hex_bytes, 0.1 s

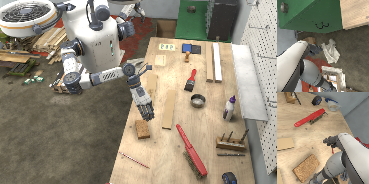R 6 857 736, 1 100 2, 54 1 -84, 96, tips 15 -12 123, 21 106 124, 4 106 125, -13 107 122, -28 104 102. L -43 889 1704, -44 88 19, -84 -33 -43, 96, tips 15 12 123, 21 -106 124, 4 -106 125, -13 -107 122, -28 -104 102. Camera 1923, -2 71 71, 100 3 0

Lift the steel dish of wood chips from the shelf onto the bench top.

7DB7E181C83F864880000800800800800800800800800800800800800800800800800800800800800800000800800800800800800800800800800800800800800800
